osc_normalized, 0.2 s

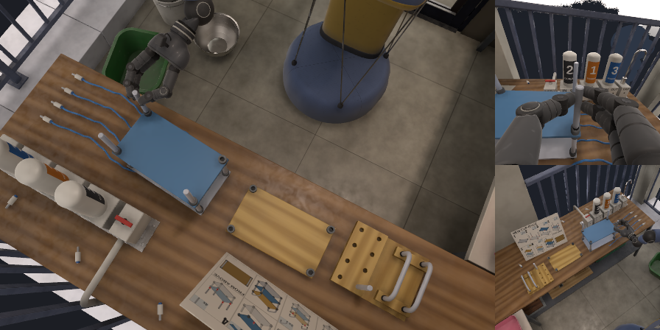R 888 -367 253, 94 -16 -30, -16 -99 2, 6, tips 0 -14 176, 15 15 177, -15 16 178. Base. Camera 1143 88 1112, -25 -14 -96, -48 88 0

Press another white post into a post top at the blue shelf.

[-0.002, 0.000, -0.053, 0.000, 0.000, 0.000, 1.00, 0.000, 0.000, 0.000, 0.000, 0.000, 0.000, 0.000, 0.000, 0.000, 0.000, 0.000, 0.000]
